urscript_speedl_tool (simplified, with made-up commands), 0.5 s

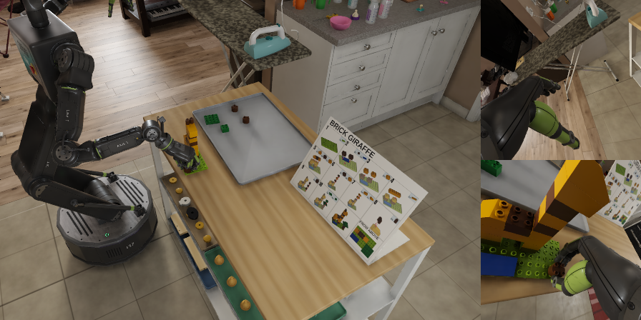R -210 1042 1063, 1 100 0, 100 -1 1, 24, tips 16 27 124, 24 66 125, 7 66 125, -10 43 56, -22 41 51. L -580 735 1827, 0 100 0, -76 0 -64, 96, tips 15 12 123, 21 -106 124, 4 -106 125, -13 -107 122, -28 -104 102. Base. Camera 1070, 0 69 73, 100 0 0

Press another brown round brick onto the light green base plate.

right: speedl(in_tool([0.000, 0.001, -0.009, 0.00, 0.00, 0.00]), a=5)
right: rq_move(187)
right: set_thumb([-0.008, -0.053, 0.016])
right: set_index([0.005, 0.028, 0.006])
right: set_middle([0.001, 0.027, 0.008])
right: set_ring([0.000, 0.000, 0.000])
right: set_little([0.000, 0.000, 0.000])
left: speedl(in_tool([0.001, -0.001, 0.000, 0.00, 0.00, 0.00]), a=5)
left: rq_move(0)
left: set_thumb([0.000, 0.000, 0.000])
left: set_index([0.000, 0.000, 0.000])
left: set_middle([0.000, 0.000, 0.000])
left: set_ring([0.000, 0.000, 0.000])
left: set_little([0.000, 0.000, 0.000])
set_base([0.000, 0.000, 0.000])
